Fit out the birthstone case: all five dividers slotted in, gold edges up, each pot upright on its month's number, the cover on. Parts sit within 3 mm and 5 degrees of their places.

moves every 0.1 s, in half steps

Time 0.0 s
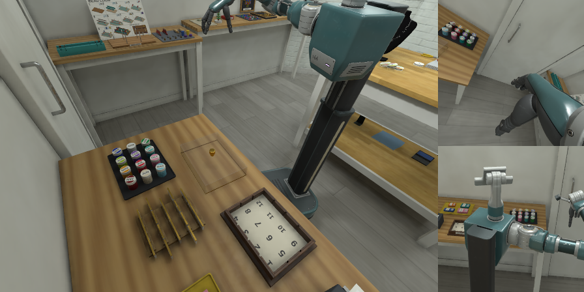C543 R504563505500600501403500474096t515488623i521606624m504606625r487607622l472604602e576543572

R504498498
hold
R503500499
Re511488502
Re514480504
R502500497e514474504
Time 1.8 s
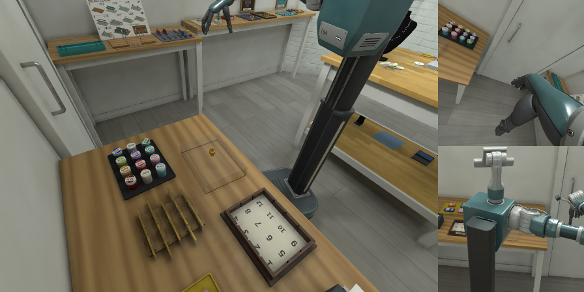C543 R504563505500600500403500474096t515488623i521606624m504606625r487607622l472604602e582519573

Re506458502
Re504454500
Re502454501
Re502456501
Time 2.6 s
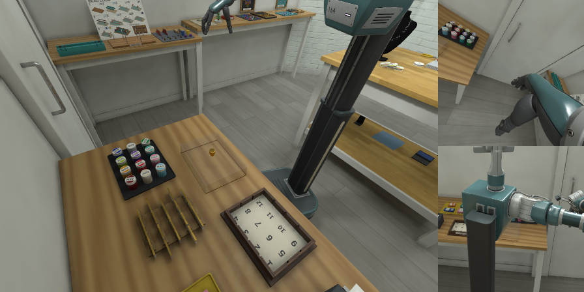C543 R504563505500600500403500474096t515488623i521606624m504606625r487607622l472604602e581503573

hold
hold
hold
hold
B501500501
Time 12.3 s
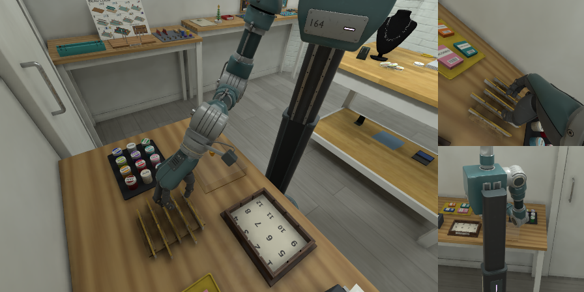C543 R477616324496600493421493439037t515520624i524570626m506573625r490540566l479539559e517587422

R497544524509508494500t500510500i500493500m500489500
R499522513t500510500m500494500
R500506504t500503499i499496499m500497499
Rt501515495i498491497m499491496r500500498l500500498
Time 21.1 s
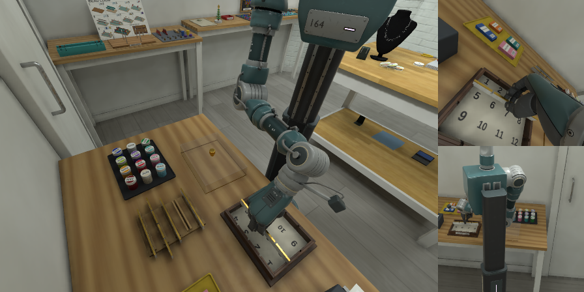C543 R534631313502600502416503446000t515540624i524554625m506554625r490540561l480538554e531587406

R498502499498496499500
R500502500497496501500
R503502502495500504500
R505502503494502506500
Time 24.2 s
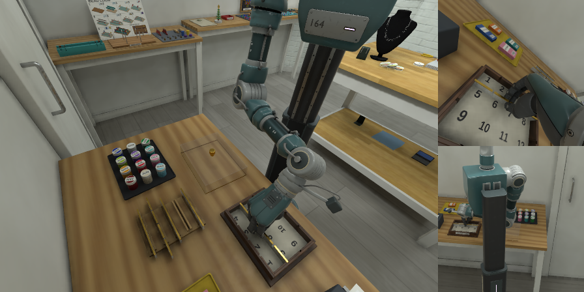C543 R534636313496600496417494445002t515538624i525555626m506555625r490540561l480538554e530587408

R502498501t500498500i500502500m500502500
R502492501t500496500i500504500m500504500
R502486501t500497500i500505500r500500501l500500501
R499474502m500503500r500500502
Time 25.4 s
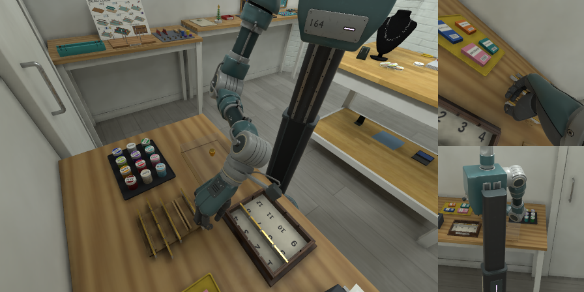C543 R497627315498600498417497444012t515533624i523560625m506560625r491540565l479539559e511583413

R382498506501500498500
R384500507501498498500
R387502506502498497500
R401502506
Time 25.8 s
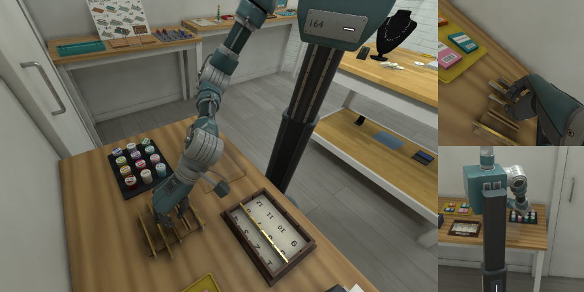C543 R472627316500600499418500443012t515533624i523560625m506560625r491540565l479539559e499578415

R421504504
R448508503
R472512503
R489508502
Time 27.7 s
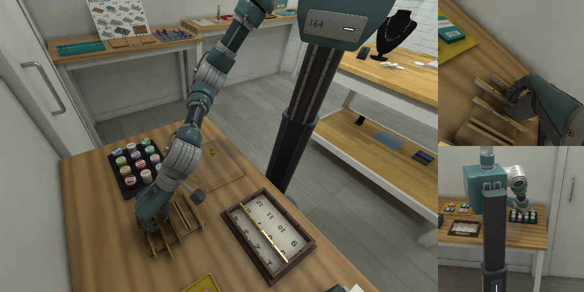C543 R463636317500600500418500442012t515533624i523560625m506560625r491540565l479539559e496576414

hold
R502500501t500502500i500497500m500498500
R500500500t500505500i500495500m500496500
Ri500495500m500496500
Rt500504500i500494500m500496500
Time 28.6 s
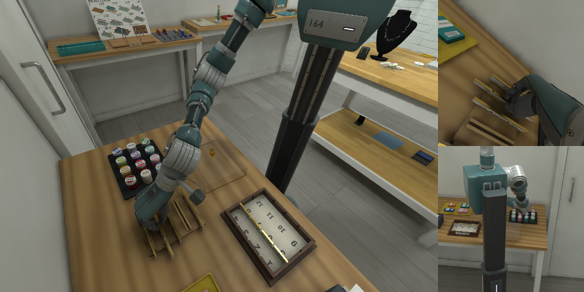C543 R462636317500600500418500442002t515537625i524554626m506554625r491540565l479539559e496576413

Rt501513495i498492497m500496497r500500497l501501498
Rt502516494i498491497m499494497l501500497
Rt501514495
Rl501499498
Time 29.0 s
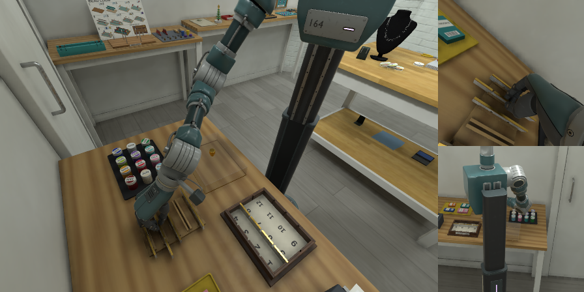C543 R462636317500600500418500443000t515540624i524554626m506554625r491540563l479539557e496576413

Ri498492497l501499498
hold
hold
hold
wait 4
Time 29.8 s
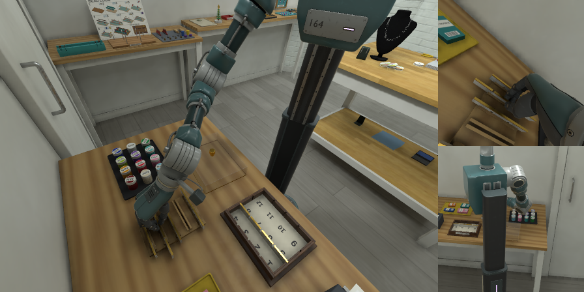C543 R462636317500600500418500443000t515539624i524554626m506553625r491540562l480538555e496576414

R506474502
R513452501
R538442500
R565446502501500498500
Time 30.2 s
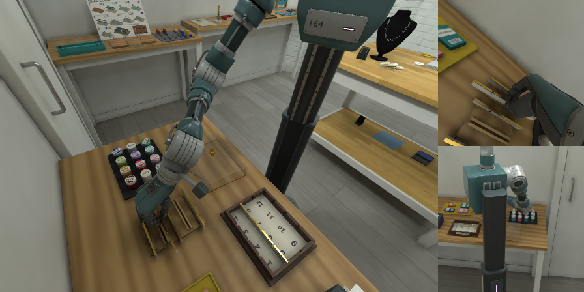C543 R466628317500600500418500443000t515539624i524553626m506554625r491540562l480538555e496576415

R596458502
R612472503
R621486504e539522494
R623494505503500499500
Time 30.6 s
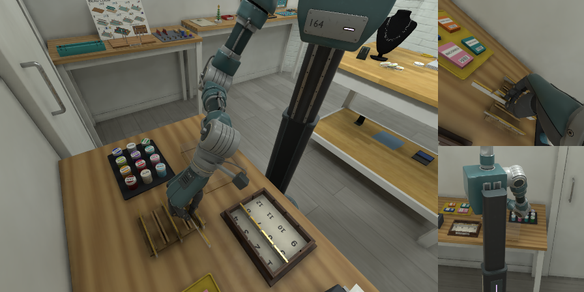C543 R485622318500600500418500443000t515539624i524553626m506554625r491540562l480538555e503580416

R622496502
R622498502
R621500504501500498500
R623502505e557514485
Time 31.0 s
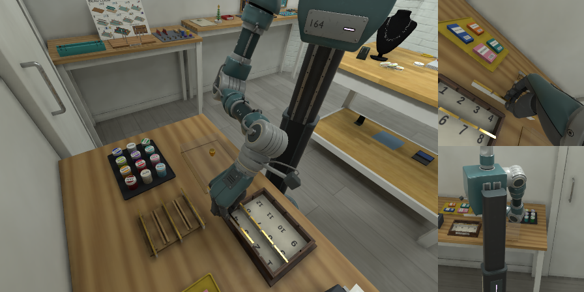C543 R513622319501600501418502443000t515539624i524553626m506554625r491540562l480538555e515585413

R621504504501500498500e557512482
R617508503
R602514504
R582520505
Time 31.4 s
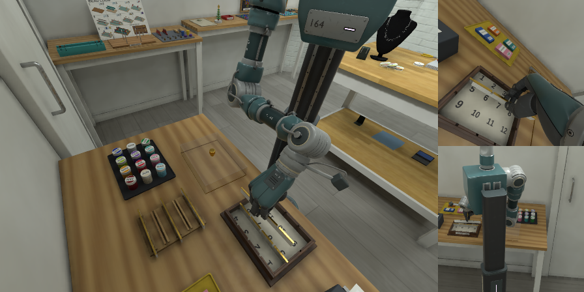C543 R538623319502600502418503443000t515539624i524553626m506554625r491540562l480538555e528587410

R550526504
R525528502501498498500
R509518501
hold
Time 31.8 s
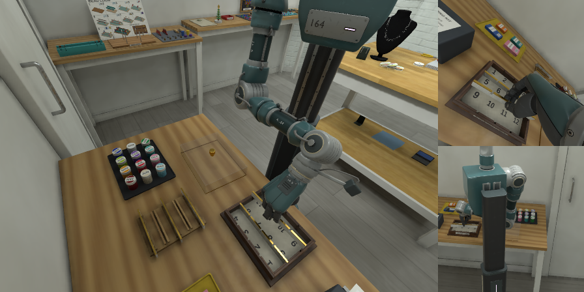C543 R545628320502600502418503442000t515539624i524553626m506554625r491540562l480538555e532588410

hold
hold
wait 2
R500500500
hold
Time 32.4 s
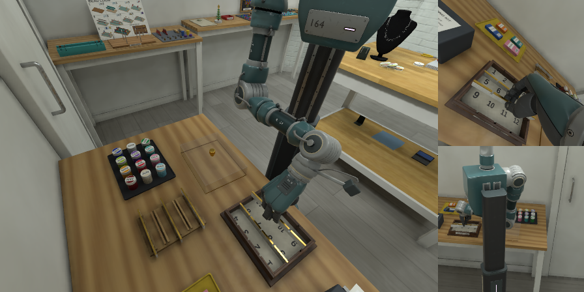C543 R544629320503600502418504442000t515539624i524553626m506554625r491540562l480538555e532588410

hold
hold
R502500501499504502500
R502504504500510504500
R503506502500510504500
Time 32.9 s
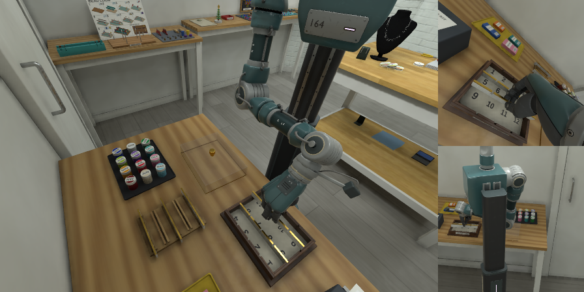C543 R544629320501600502416502446000t515539624i524553626m506554625r491540562l480538555e533588410

R504504500502504504500
R503504499502502504500
R501502498502502504500
R498500499503504502500
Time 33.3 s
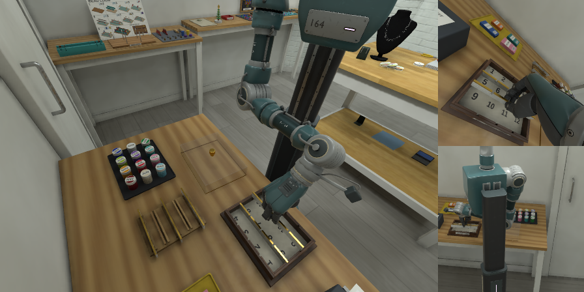C543 R544630320499600503415501447000t514539624i524553626m506554625r491540562l480538555e534588408

R498500499503504502500
R501502498500504500500
R504504500497502498500
R506504502495500497500
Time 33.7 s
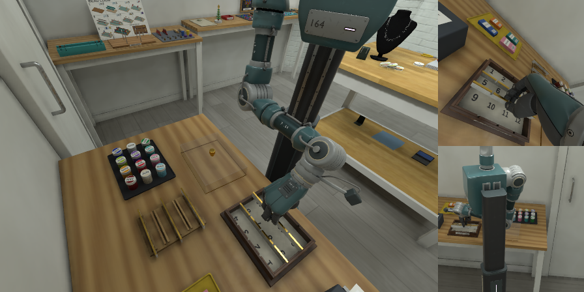C543 R544631319499600504414501450000t514540624i524553626m506554625r491540562l480538555e535588408

R505504503495498497500
R503504502497498498500
R500504500497498498500
R500504500498496499500
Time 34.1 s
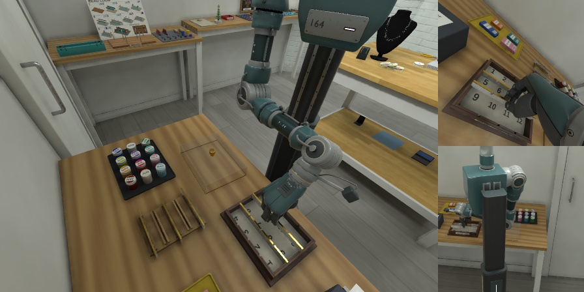C543 R544632319501600500415501448000t514540624i524553626m506554625r491540562l480538555e534588409

R500502500498496499500
R502502501497498501500
R503502502495502504500e494500501
R505502503495502508500
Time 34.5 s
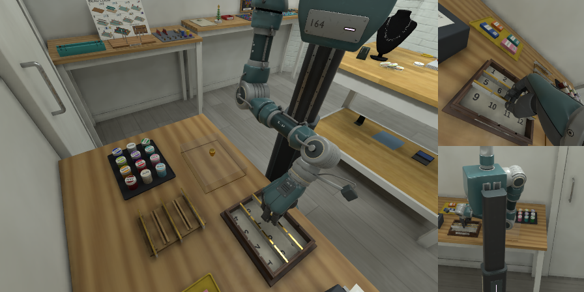C543 R544632319500600498415499448000t514540624i524553626m506554625r491540562l480538555e533588410

R504504505495500508500
R504504505496500507500
hold
hold
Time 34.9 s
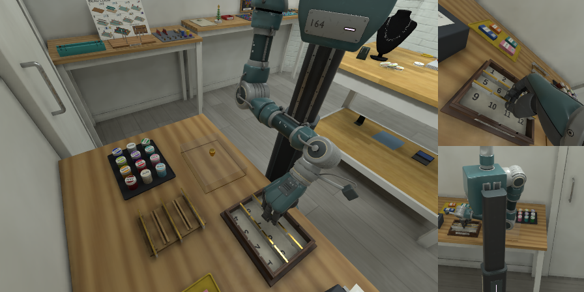C543 R544633320496600496415494448000t514540624i524553626m506554625r491540562l480538555e533588411

hold
R503502499
R503506499502500501500
R503508499
R503508499502500501500
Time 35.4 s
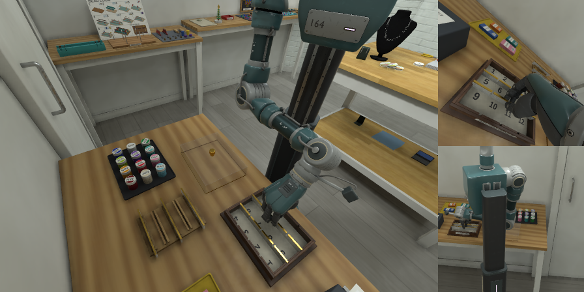C543 R544634320496600496415494448000t514540624i524553626m506554625r491540562l480538555e534588411

R502508501
R502508501
R502508501
R502508501
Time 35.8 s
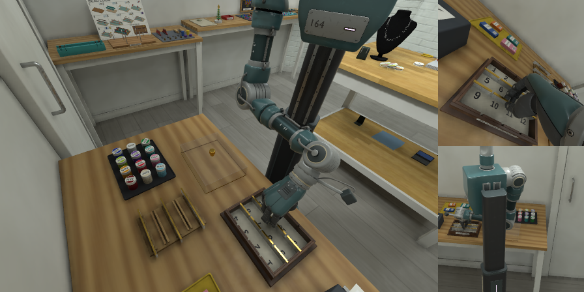C543 R544636320495600497415495448000t514540624i524553626m506554625r491540562l480538555e534588410

R502506501502500501500
hold
R502504501
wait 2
Rt501507498i499496499m500497499l499500500
R502502501t499500500i500499500m500499500l500500499
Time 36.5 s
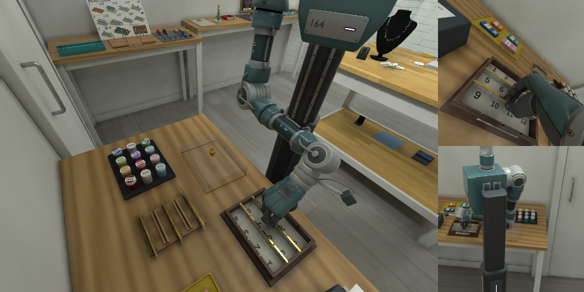C543 R544636319495600498415494448000t514539624i524553626m506554625r491540562l480538555e534588410

Rt500499500i500501500m500501500l501500500
Rt500498500i500502500m500502500l501500500
Rt500498500i500503500m500503500
Rt500498500i500503500m500503500
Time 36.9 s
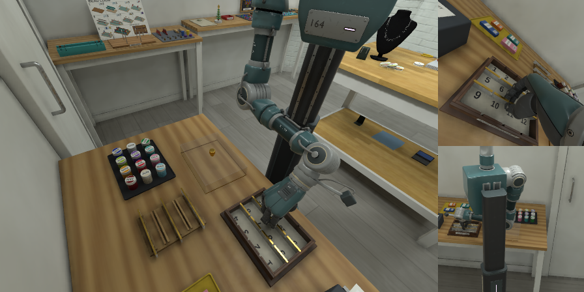C543 R544636319495600498415495448004t514537624i524555626m506556625r491540562l480538555e534588410

R503494502t501496500i500506500m500504500r500500501l500500501
R502486501t501497500i500505499r500500502l500500502
R497472501i500503499l499501504
R486464503r499500502
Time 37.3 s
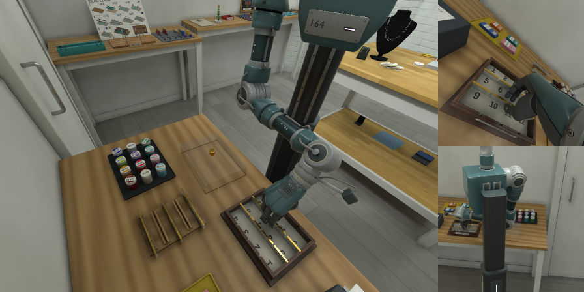C543 R544633320495600498415495448012t515533624i524560625m506560625r491540564l479538557e534588410

R459466509
R426474515501500498500r500500501e445496522
R400482519502498497500r500500501e427492532
R384490521502496497500l501500501e423488539
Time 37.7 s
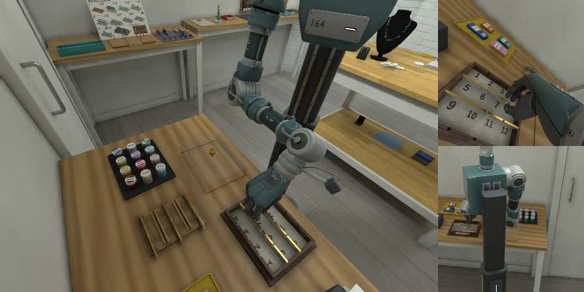C543 R530628322496600498415496447012t515533624i524560625m506560625r490540565l478539559e524587414

R380496525501496498500e423486543
R381498523499496497500e425482542
R383500523502496497500e430476538
R386500522502496497500e435472534
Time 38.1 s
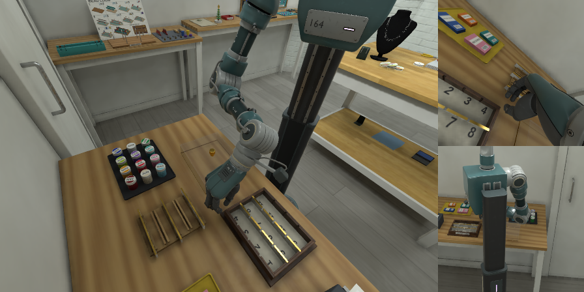C543 R507627327498600499417498445012t515533624i524560625m506560625r490540566l479539560e508584423

R400502519e445474531
R418504516501498498500
R448510512
R471514508
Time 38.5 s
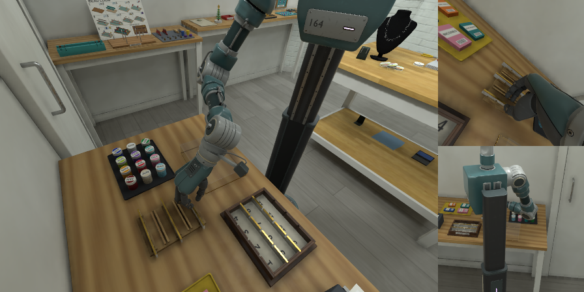C543 R486628331500600500418501443012t515533624i524560625m506560625r490540566l479539560e499579428

R491510504
hold
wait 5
R504498500
hold
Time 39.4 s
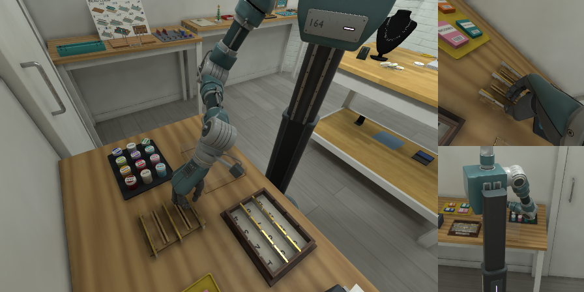C543 R484629331500600500418500443012t515533624i524560625m506560625r490540566l479539560e499579429

hold
hold
R508514503499498502500
R511528505
R508530505
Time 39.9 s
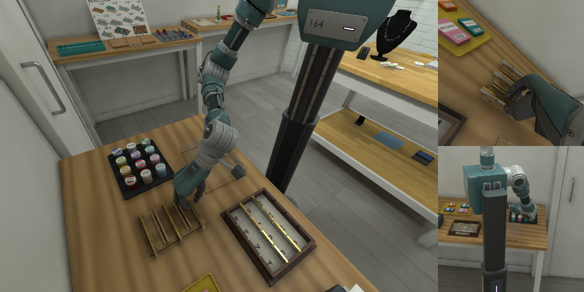C543 R485633332500600500418500442012t515533624i524560625m506560625r490540566l479539560e500580429

R503522502498500499500
R502512501
R502504501
hold
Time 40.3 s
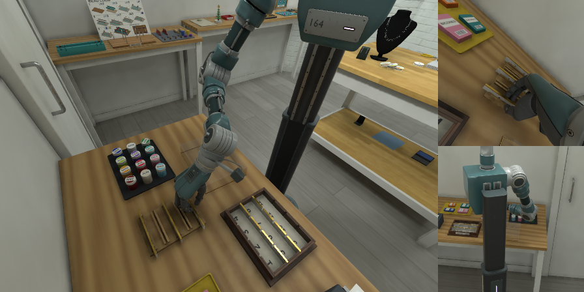C543 R485636332500600499418500442012t515533624i524560625m506560625r490540566l479539560e501580430

hold
Rt500503500i500498500m500497500
R501498498t500505500i500496500m500495500
hold
Rt500505500i500496500m500495500
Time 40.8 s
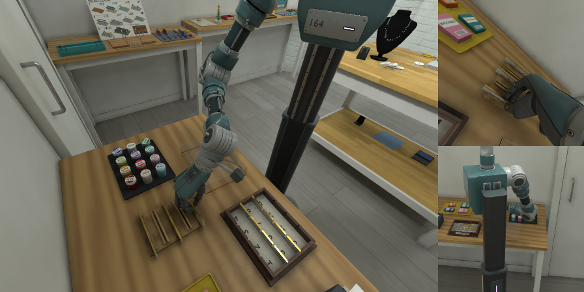C543 R485636332500600499418500442006t515536624i524558625m506556625r490540566l479539560e501580429

Rt500504500i500496500m500495500
Rt500501500i500496500m501500500
Rt500502499i500498500m500498499
Rt501508498i499498499m500496498r500500499l500500499
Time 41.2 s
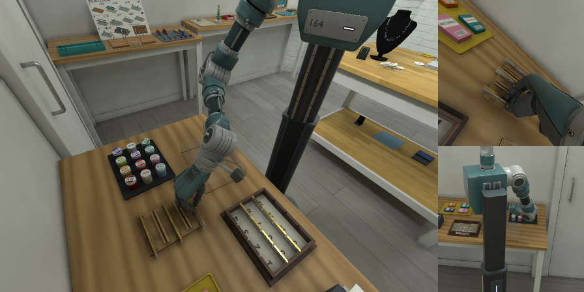C543 R485636331500600499418500442002t515537625i524555626m506555626r490540566l479539560e501580429

Rt501513496i499496498m499493497r500500497l500500498
Rt502516494i498494497m499492496l501500497
hold
Rr500500499l501500498
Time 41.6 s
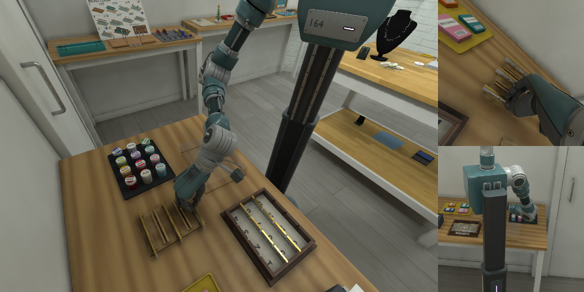C543 R485636331500600499418500442000t515540624i523555625m506554626r490540563l479539557e501580429

Rt501514495i499493498l501499498
Rm500493497
hold
Rl500500499
hold
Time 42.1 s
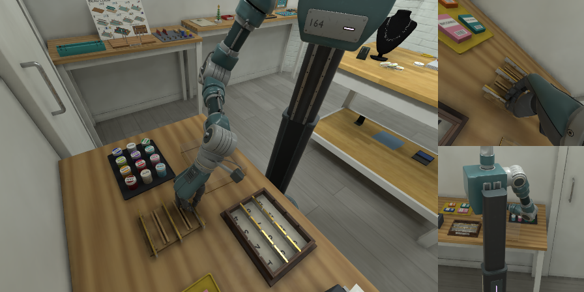C543 R485636331500600499418500442000t515540624i524555626m506554626r490540563l479538555e501580429

hold
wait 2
R507474500
R514450497500498500500
R537442486500486500500
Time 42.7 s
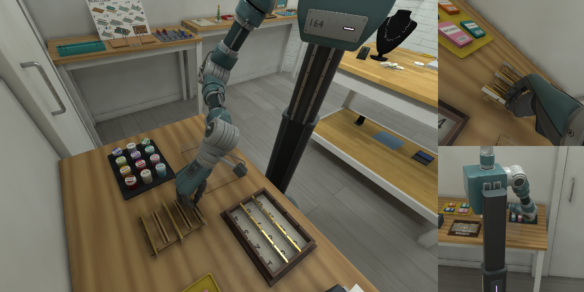C543 R487629331500600499419500441000t515540624i524555626m506554626r490540563l479538555e500580430

R564448474502472501500e487494482
R578462467502454501500
R579476465500438500500
R581486466501432498500
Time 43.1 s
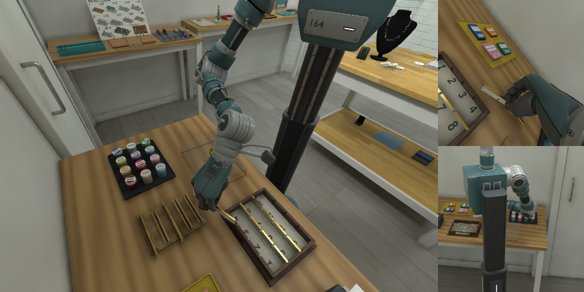C543 R503622324500600501446500416000t515540624i524555626m506554626r490540563l479538555e497578426

R583492467501430498500
R583496467501430498500
R583498467500430500500
R584498466500430500500e477476450
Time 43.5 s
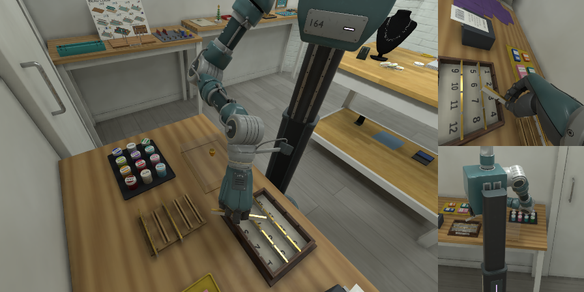C543 R520622317499600502495502400000t515540624i524555626m506554626r490540563l479538555e493575419

R584500466501430498500e479474439
R584504466501430498500e488474433
R583506467501432498500
R583512467500442500500
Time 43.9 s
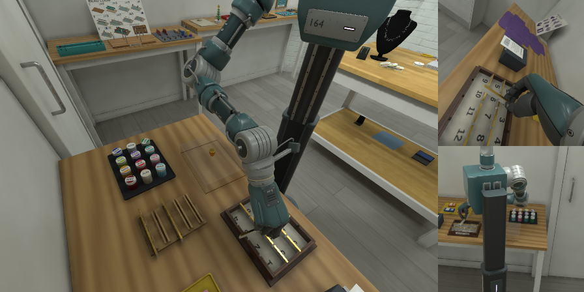C543 R535623311498600502538503408000t515540624i524555626m506554626r490540563l479538555e491569405

R576518470500456500500
R553526480500474500500
R528528489
R511520498
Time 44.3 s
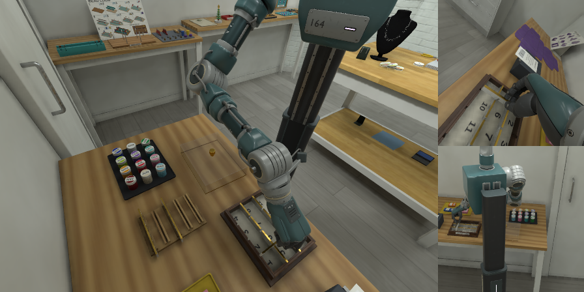C543 R547628306497600502557503418000t515540624i524555626m506554626r490540563l479538555e495569396

hold
R502500501498500499500
hold
hold
hold
